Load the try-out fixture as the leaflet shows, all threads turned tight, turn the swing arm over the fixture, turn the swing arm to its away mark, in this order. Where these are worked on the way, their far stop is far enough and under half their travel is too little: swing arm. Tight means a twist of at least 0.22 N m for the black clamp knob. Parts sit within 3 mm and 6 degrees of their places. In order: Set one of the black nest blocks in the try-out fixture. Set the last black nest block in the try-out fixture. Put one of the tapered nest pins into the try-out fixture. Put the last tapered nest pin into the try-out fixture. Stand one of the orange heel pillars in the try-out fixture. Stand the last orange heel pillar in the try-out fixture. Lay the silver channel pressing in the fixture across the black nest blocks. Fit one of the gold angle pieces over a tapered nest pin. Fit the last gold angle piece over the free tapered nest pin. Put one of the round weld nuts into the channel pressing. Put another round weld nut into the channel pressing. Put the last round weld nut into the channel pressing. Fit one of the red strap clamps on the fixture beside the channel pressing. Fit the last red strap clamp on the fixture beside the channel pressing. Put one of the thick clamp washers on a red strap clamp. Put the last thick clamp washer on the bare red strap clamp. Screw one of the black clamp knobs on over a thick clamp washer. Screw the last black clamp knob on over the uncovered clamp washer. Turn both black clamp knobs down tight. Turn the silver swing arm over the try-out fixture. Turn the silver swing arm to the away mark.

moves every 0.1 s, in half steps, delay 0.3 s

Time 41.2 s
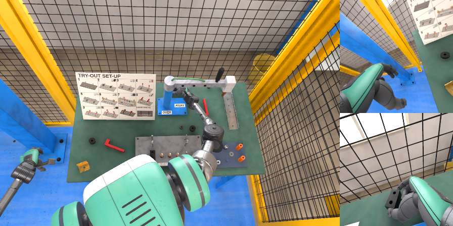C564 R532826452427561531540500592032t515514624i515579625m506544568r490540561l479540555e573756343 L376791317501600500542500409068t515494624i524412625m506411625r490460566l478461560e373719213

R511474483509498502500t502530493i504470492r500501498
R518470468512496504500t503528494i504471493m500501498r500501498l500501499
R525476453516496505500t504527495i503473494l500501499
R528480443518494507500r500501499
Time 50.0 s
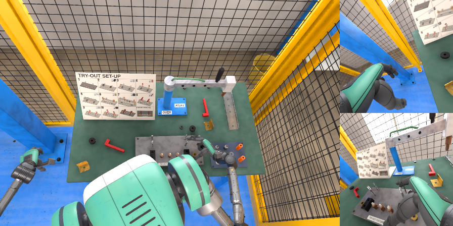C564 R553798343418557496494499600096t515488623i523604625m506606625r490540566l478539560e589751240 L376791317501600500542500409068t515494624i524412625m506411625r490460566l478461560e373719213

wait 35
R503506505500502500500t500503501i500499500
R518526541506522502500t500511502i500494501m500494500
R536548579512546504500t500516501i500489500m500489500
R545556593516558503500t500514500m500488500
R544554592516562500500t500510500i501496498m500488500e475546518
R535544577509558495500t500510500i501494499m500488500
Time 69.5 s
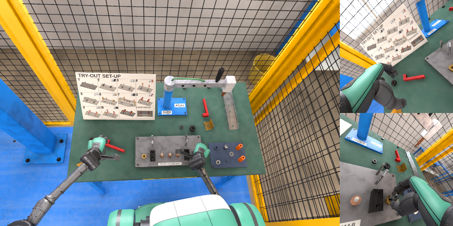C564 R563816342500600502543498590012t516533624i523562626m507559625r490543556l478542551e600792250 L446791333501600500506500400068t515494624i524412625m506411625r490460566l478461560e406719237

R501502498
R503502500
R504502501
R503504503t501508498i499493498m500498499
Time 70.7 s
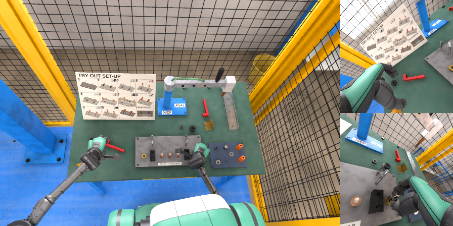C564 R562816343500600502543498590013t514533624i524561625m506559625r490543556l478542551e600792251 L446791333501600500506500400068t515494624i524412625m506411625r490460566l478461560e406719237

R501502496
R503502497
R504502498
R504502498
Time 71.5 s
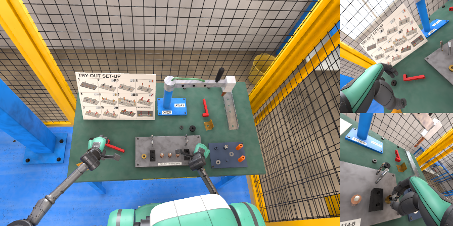C564 R563816342500600502543498590013t515533624i524562626m506560625r490543556l478542551e601792249 L446791333501600500506500400068t515494624i524412625m506411625r490460566l478461560e406719237

R496506502
R497506500
R498506499
hold
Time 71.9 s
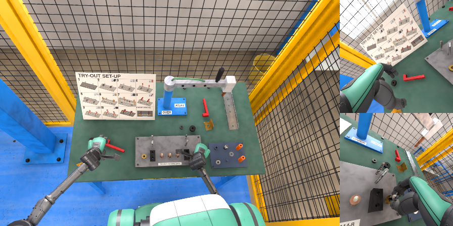C564 R563816342500600502543498590013t515533624i524562625m506559625r490543556l478542551e601792250 L446791333501600500506500400068t515494624i524412625m506411625r490460566l478461560e406719237

Rm501499500
hold
hold
R500508500
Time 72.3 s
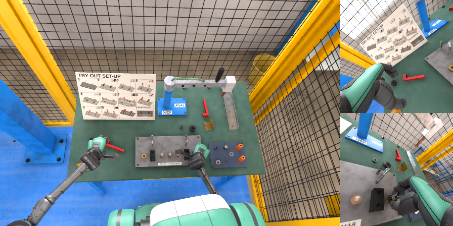C564 R563817342500600502543498590013t515533624i524562625m506559625r490543556l478542551e600792249 L446791333501600500506500400068t515494624i524412625m506411625r490460566l478461560e406719237

R500512500t501505499i499496499m500499500
R500510500t500502500i500499500
Rt500499500i500501500m500501500
Rt500499500i500501500m500502500
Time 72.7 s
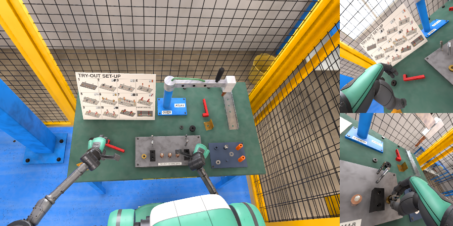C564 R563818342500600502543498590013t515533624i524562625m507560625r490543556l478542551e600792249 L446791333501600500506500400068t515494624i524412625m506411625r490460566l478461560e406719237

Rt500498500i500502500m500503500
Rt500497500i500502500m500503500
Rt500497500i500503500m500503500
Rt500497500i500502500m500503500r500499502l500499501
Rr500500504l501498505
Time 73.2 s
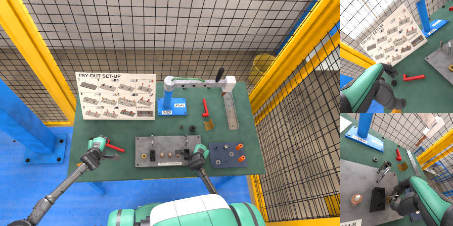C564 R562818342500600502543498590017t515531625i524564626m507562625r490543556l478542551e600792249 L446791333501600500506500400068t515494624i524412625m506411625r490460566l478461560e406719237

Rr500499504l500499504
Rr500498506l501498504
Rr500498505l501498503
Rr500500503l501499503
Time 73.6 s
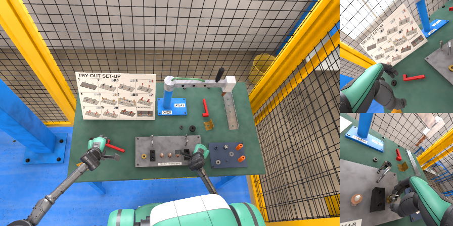C564 R562818342500600502543498590023t515528625i524566626m507565625r490542559l478540554e600792249 L446791333501600500506500400068t515494624i524412625m506411625r490460566l478461560e406719237

Rr500500502
Rr500500502l500500502
R500496500t500498500i499501500m500502500
R500470500l500500501
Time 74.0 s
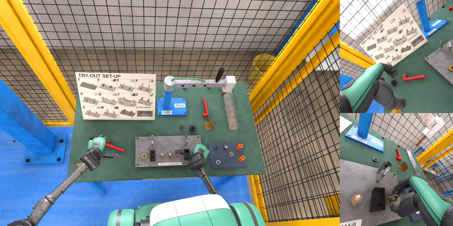C564 R562818342500600502543498590024t515528625i524566626m507566625r490541564l479539558e600792249 L446791333501600500506500400068t515494624i524412625m506411625r490460566l478461560e406719237

R504446501i500501500
R519446508499496502500t500496500i500504500m500504500
R540458517499490502500e529494521
R574472529502484501500
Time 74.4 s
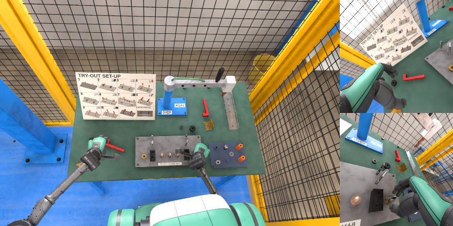C564 R563812342500600502543498590027t515526625i523567626m507567625r490541566l479539559e600792251 L446791333501600500506500400068t515494624i524412625m506411625r490460566l478461560e406719237

R602486536502482501500
R617494533502482501500
R622498527500482500500
R618506523498482499500
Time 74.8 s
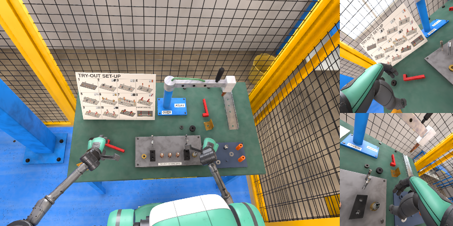C564 R574805347499600502535498594034t514522625i524571626m507571625r490541566l479539559e606791253 L446791333501600500506500400068t515494624i524412625m506411625r490460566l478461560e406719237

R606514522498484499500
R576524518500490500500
R542532511500496500500
R519524505
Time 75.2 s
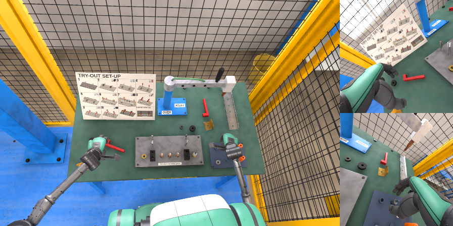C564 R600806353499600501521499598034t514522625i524571626m507571625r490541566l479539559e620786251 L446791333501600500506500400068t515494624i524412625m506411625r490460566l478461560e406719237

R506510502
R500504500500500500500
R500504500
hold
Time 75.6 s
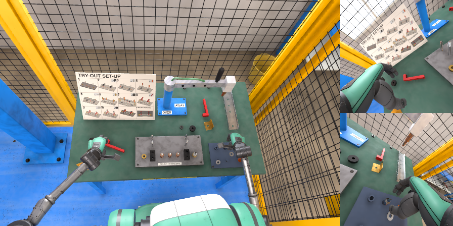C564 R608810356498600501518499598034t514522625i524571626m507571625r490541566l479539559e625784250 L446791333501600500506500400068t515494624i524412625m506411625r490460566l478461560e406719237

hold
hold
R498520499
R498540499
R498548499
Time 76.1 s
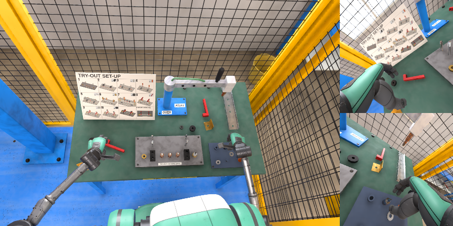C564 R609811356498600501518499598034t514522625i524571626m507571625r490541566l479539559e625784250 L446791333501600500506500400068t515494624i524412625m506411625r490460566l478461560e406719237

R497544500t501504500i500497500m500497500
R497536500t501507499i500497499m500498499
R500524500t500503500i500497500m500498500
R501512498i500499500m500499500
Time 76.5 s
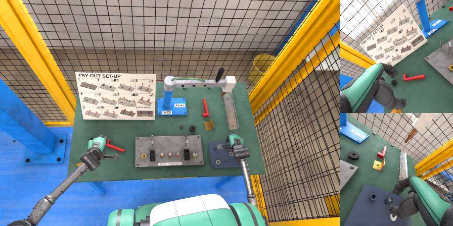C564 R608818356498600501518500598034t514522625i524571626m507571625r490541566l479539559e623785248 L446791333501600500506500400068t515494624i524412625m506411625r490460566l478461560e406719237

hold
hold
Rt500504500i500497500m500497500
Rt500506500i500494500m500492500
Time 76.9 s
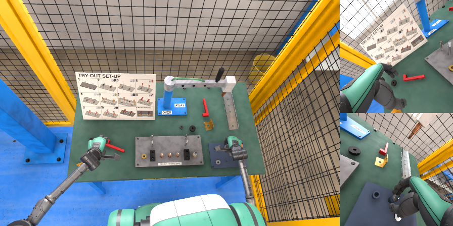C564 R608822356498600501518500598027t515526625i524568626m507569625r490541566l479539559e623785248 L446791333501600500506500400068t515494624i524412625m506411625r490460566l478461560e406719237

Rt500506500m500490500
Rt500506500i500494500m500495500
Rt500505500i500494500m500499500
Rt500505498i500498499m499498498
